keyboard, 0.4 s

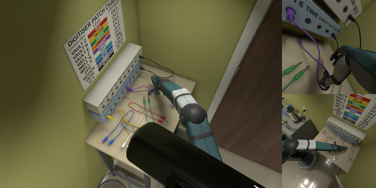R 45 1073 796, -3 99 12, -24 -13 96, 27, tips 16 17 107, 17 75 107, 6 44 74. Base. Camera 2004, -3 82 57, 100 4 0

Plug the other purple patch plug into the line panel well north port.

> d4 r46 s30 k6 l2 x1 thumb 0 1 0
